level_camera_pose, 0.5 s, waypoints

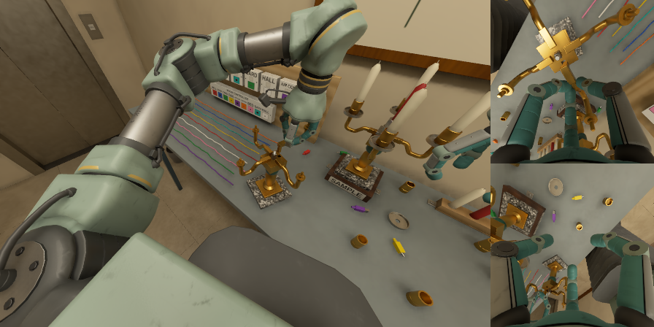R 365 219 170, 0 100 1, -65 1 -76, 63, tips 0 -40 142, 34 20 142, -34 19 142. L 125 286 351, -5 99 9, -47 -10 87, 5, tips 0 15 146, 6 -6 143, -5 -6 143. Base. Camera 498, 0 73 68, 100 0 0
R591555292500600501435501424063t500500500i500500500m500500500 L531571338495599509453490587005t500500500i500500500m500500500 B500500500

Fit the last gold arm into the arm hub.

R591555292500600501435501424064i501500500m499500500 L532574337496599510450490586004t500480488i483513486m516513486
